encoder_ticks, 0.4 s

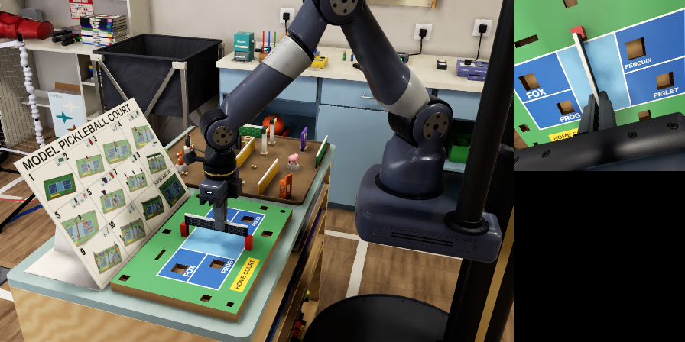R joints -34 47 85 0 48 37, 452 270 76, 0 0 -100, -4 -100 0, 3. Torso joints 441. Base. Camera 120 1118 656, 25 -86 -44, -96 -29 1
1655,2580,3017,2048,2593,2464,3,441,0,0,2048

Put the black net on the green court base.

1656,2589,3018,2048,2583,2464,0,441,0,0,2048
